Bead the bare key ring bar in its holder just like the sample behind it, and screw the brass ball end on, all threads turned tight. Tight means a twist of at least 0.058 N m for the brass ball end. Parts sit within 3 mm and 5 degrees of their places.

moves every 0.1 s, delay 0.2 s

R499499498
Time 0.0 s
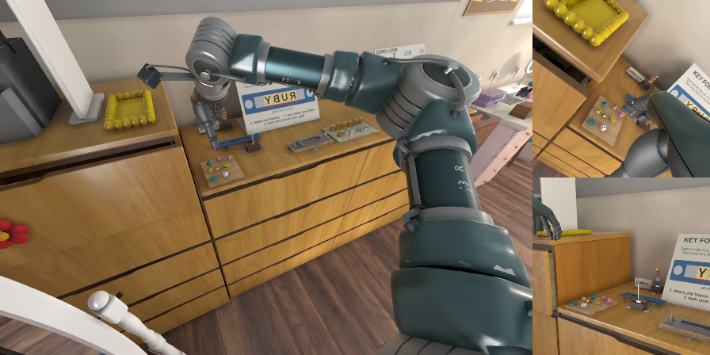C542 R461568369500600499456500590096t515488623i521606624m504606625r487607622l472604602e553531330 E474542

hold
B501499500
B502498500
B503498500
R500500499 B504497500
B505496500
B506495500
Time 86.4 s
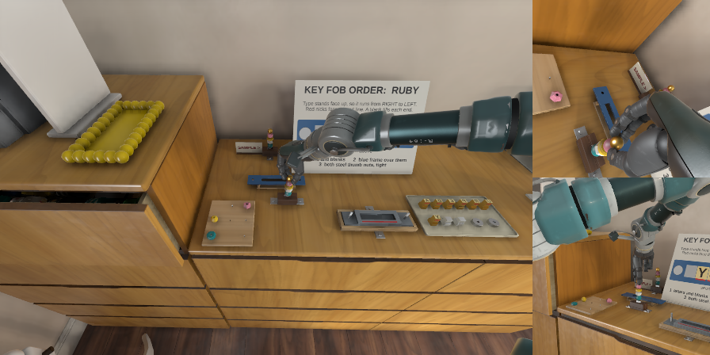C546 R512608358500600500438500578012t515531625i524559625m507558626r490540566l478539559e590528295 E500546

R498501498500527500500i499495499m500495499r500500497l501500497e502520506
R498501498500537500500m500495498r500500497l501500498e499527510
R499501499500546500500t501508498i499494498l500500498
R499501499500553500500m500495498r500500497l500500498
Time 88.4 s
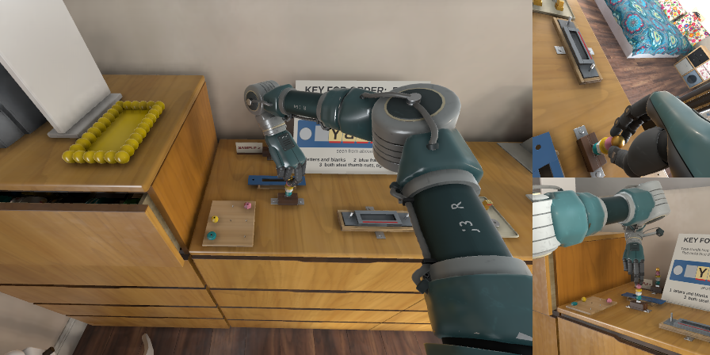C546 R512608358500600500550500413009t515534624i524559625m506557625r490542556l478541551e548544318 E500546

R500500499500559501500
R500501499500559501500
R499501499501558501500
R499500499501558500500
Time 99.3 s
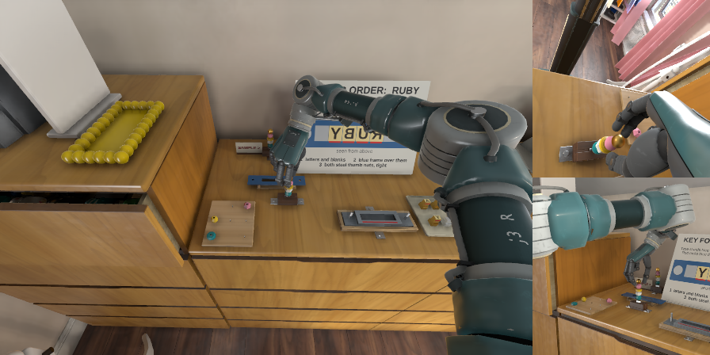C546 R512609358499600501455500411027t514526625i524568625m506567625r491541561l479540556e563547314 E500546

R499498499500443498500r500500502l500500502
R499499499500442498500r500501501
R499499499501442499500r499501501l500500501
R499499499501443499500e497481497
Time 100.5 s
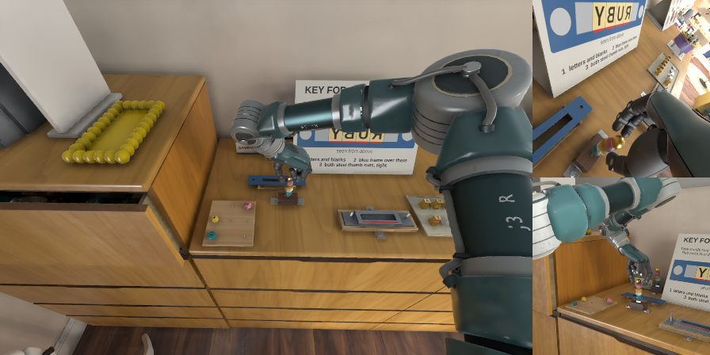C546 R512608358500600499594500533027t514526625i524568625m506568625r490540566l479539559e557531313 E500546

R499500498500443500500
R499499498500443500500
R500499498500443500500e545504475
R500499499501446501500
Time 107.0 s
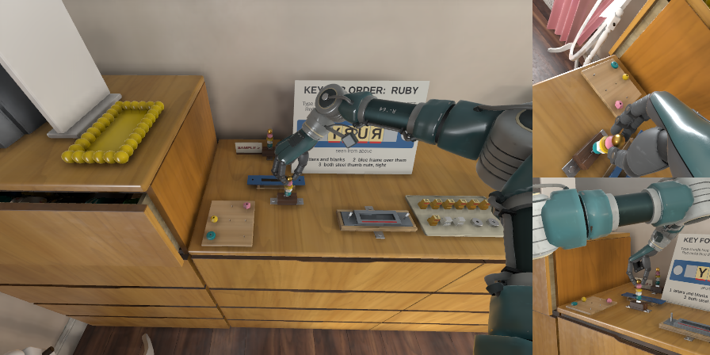C546 R512609358500600500414500449015t515532625i524563625m506562625r490543556l478542551e574545310 E500546

R498498497500443499500r500499506l501499505
R498499497500442499500l500500503
R499499498500442498500r500500504l500500503
R499499498500443498500l500500502e464493506
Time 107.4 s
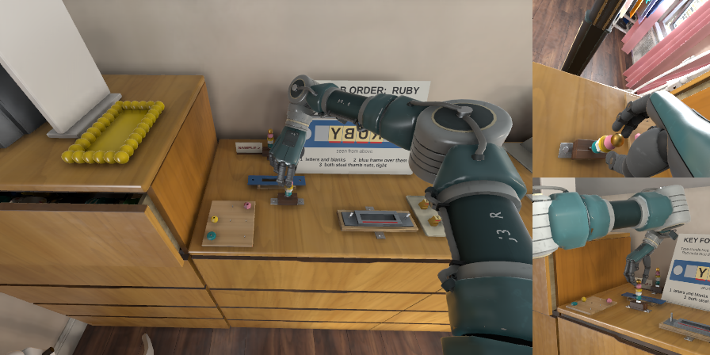C546 R512609358499600500466500406026t515526625i524568625m506567625r490540561l478540555e560547315 E500546

R499499498500443498500r500500502
R499498498501442499500r500500502
R499499498501442499500l501500501
R500499498500443499500
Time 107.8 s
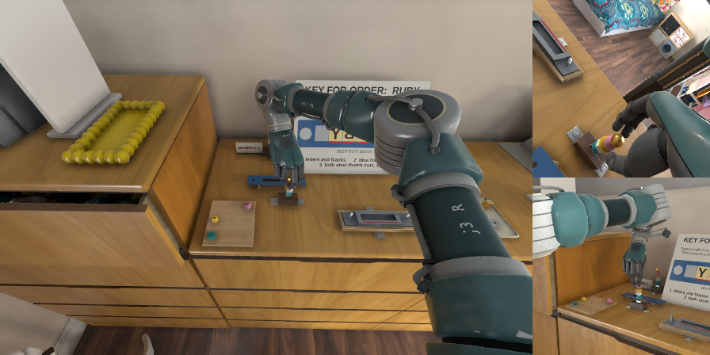C546 R512609357499600500542500409027t515526625i524568625m506567625r490540565l478540558e548544318 E500546

R500499498500444499500l500499501
R499499499500444499500l500499501e514479493
R499499498500443499500
R499499498500443499500
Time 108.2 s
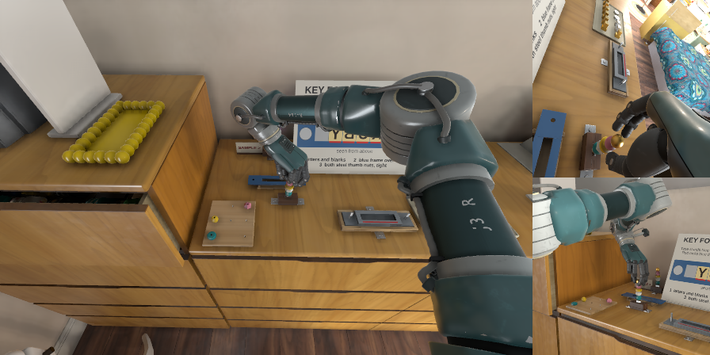C546 R512609357499600500594500467027t515526625i524568625m506567625r490540566l479540559e549538317 E500546

R499500498500443500500
R500500499500444500500
R500500499500444500500
R499499499500444500500e543494480
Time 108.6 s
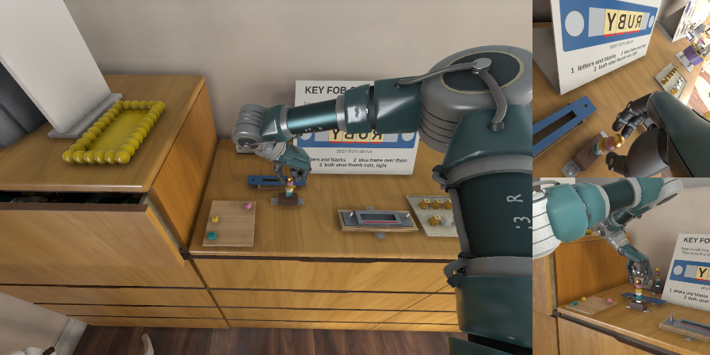C546 R512609358500600500590500544027t515526625i524568625m506567625r490540566l479539560e559530313 E500546

R499499499500443500500
R499499499500443500500
R500499499500445501500e543506475
R500499499500450501500
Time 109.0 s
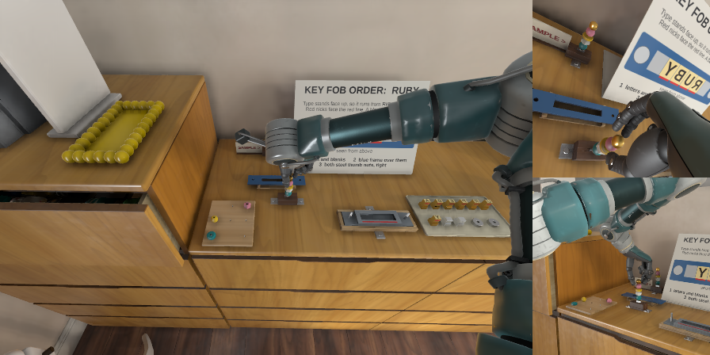C546 R512609358501600499533500594027t515526625i524568625m506567625r490540566l479539560e575528305 E500546

R500500500500456501500e522498483
R499499501501462501500
R499498502501472501500
R499499501501482501500
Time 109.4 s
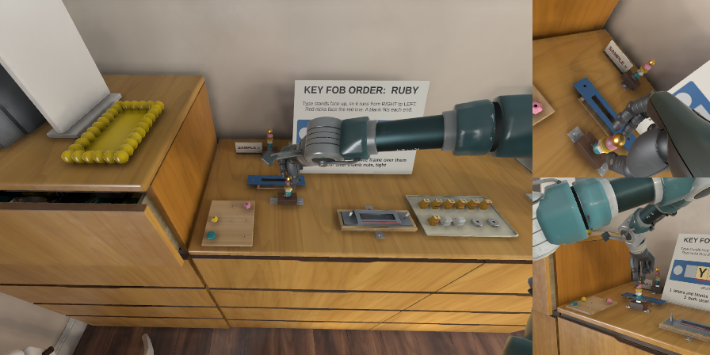C546 R512609357501600499464501593027t515526625i524568625m506567625r490540566l479539560e588529297 E500546

hold
R499500499500497500500
hold
hold
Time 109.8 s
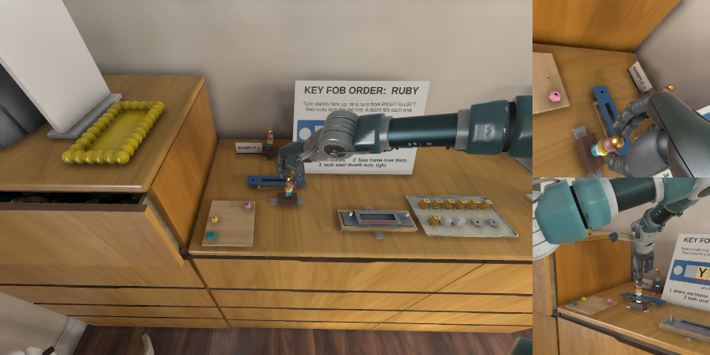C546 R512609358500600501438500579027t515526625i524568625m506567625r490540566l479539560e590529295 E500546

Rt500502500i500498500m500499500
Rt500506500i500495500m500495500
Ri500495500
Rt500505500i500494500m500495500
Rt500505500i500494500m500495500
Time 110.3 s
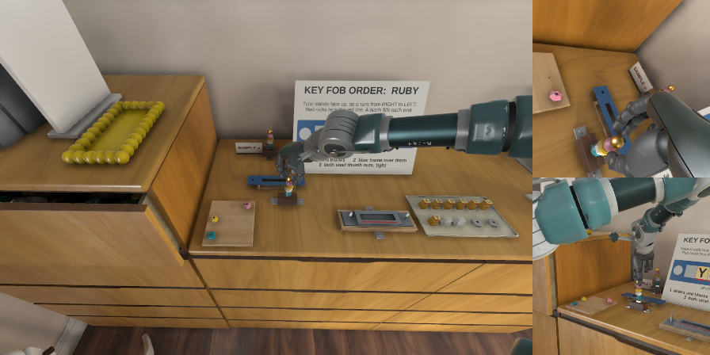C546 R512609358500600500438500578023t515528625i524566626m506566625r490540566l479539560e590529295 E500546

Rt500505500i500494500m500495500
Rt500503500i500494500m500495500
Rt500502499i499498499m501500500
Rt501507498i499497499m500499499r500500499l500500499
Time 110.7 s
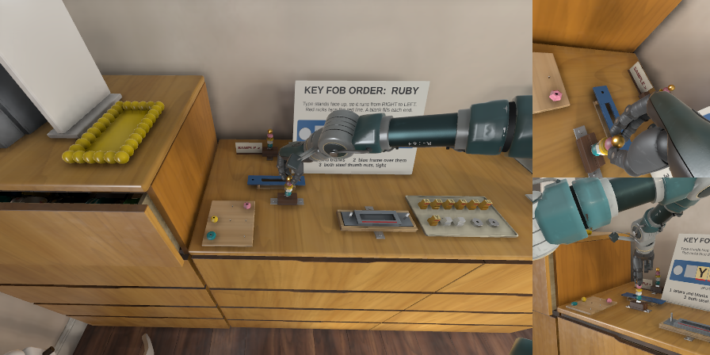C546 R512609358500600500438500578012t515533625i524560626m506560625r490540566l479539560e590529295 E500546

Rt501512496i499496498m500497498r500500497l501500497
R499500498500501500500t501512496i499494498m500496498e502505500
R499500497499511500500i499493498m500495498r500500497l501501497e503510501
R499501497499525500500r500500497l501500497e502519505
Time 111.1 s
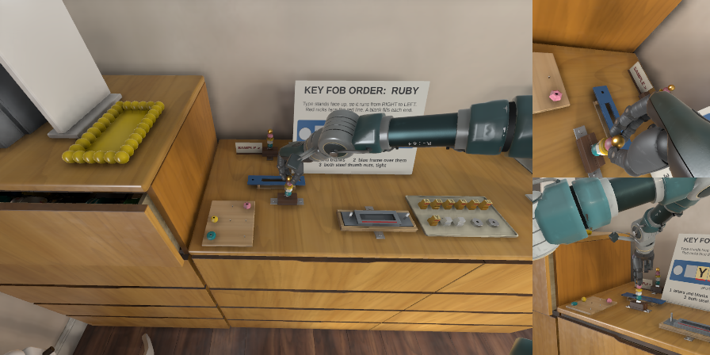C546 R512609358500600500438500578010t515534625i524559626m506559625r490540565l479539559e590529295 E500546

R498501498500535500500e500525509
R499501499500543500500r500500497l500500498e490521515
R499500499500552499500
R498500498500558499500r500500497l500500498
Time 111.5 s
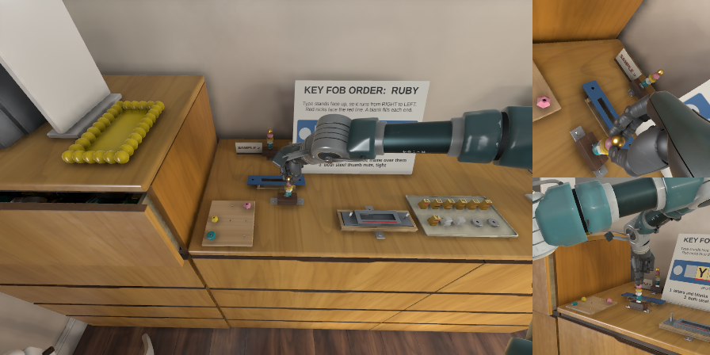C546 R512609358500600500462500593009t515535624i524559626m506559625r491540562l480539555e591535297 E500546

R497500498500560499500
R497500498500560499500t502511497r499501498l500501498e449497527
R498500498500561499500
R499500498500561499500e451502520
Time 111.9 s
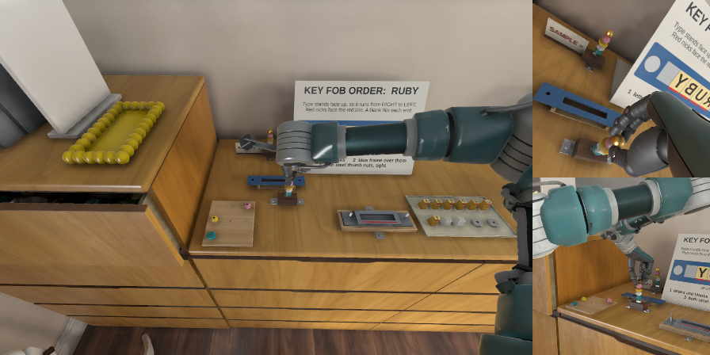C546 R512609358499600500545501589009t515534624i525559626m506559625r491540558l479539553e574537309 E500546

R499500498499560499500r500501499l500501499e452497515
R499500498499560500500e453491511
R498499499500560500500
R498500499500560500500r500501499l500501499
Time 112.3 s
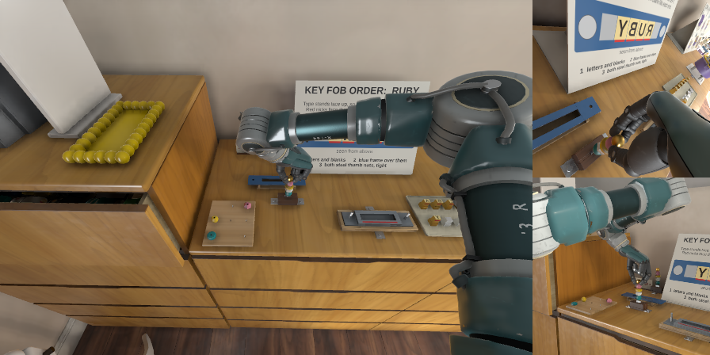C546 R512609357499600500593500537009t515534624i525559626m506558625r490541557l479541552e560537314 E500546

R498500499499560500500e478520507
R499500499500560500500e483515505
R498500499500560500500
R499500499500560500500
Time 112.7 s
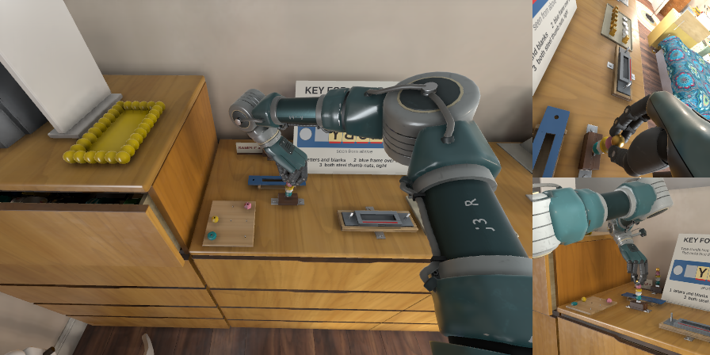C546 R512609357500600500590500456009t515535624i525559626m506558625r490542556l478542551e548540317 E500546

R499500499500560501500
R500500499501560501500
R500500499501560500500e532506495
R500500499500560500500
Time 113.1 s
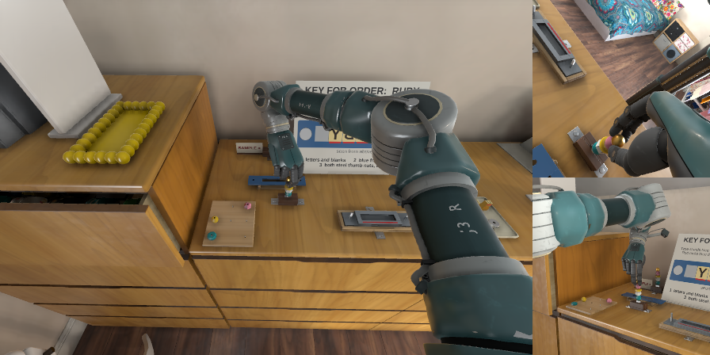C546 R512609357500600500528500404009t515535624i525559626m506558625r490542556l478542550e549546318 E500546

R499500500500560501500
R500500500501560501500e552494481
R500500499501560501500
R500500498501554501500
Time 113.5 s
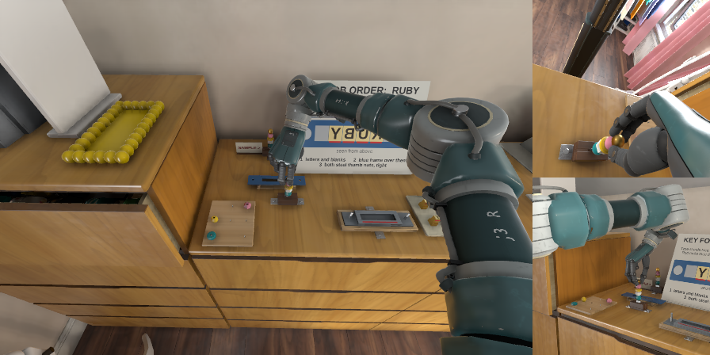C546 R512609358500600499448500415009t515534624i525559626m506558625r490542556l478542550e564546314 E500546

R500500498501546501500t504510497r500501500
R499500499501536500500
R498500499501527500500
R498500499501517500500
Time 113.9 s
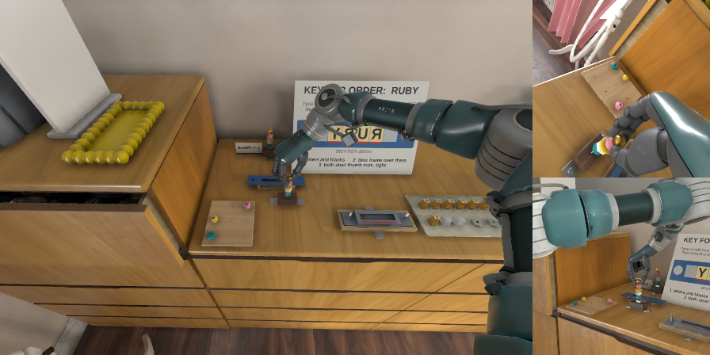C546 R512609358500600499404500473008t513535624i524557626m506559625r490542556l478542550e582542305 E500546

hold
hold
Rt505509497
R500500499t503504499i499498499m500497499
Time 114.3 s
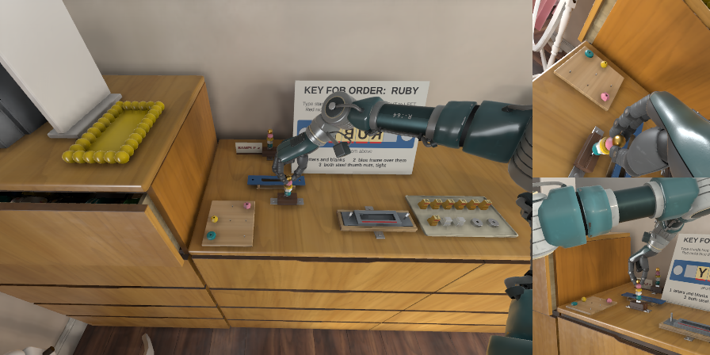C546 R512609358500600500400500499008t513535624i524557626m506559625r490543556l478542550e587539302 E500546

R500500499500497500500t500499500i500501500m500501500
R500500499500491500500
R499500499500482500500t500499500i500502500m500502500
R498501499500467499500t500498500i500502500m500502500
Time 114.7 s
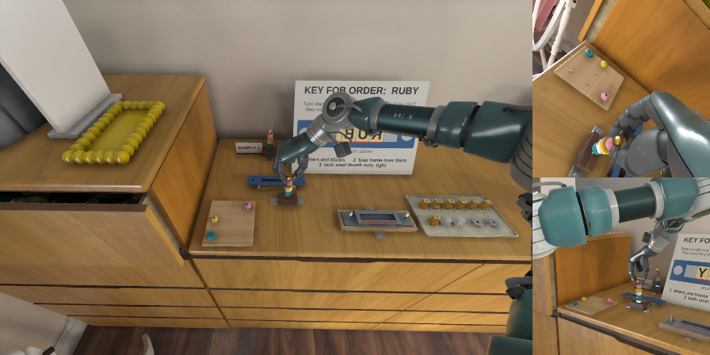C546 R512609358500600500400500498010t513534624i524557625m507560626r490543556l478542550e587539302 E500546

R497500499500453499500t500497500i500504500m500504500
R496500499500445499500t501491500i500509500m500508500r500500503l500499501
R496499498500442500500t501494500m500505500r500499504l501498505
R497499497500442499500t501496500i499505500r500496505l500498504e445506522
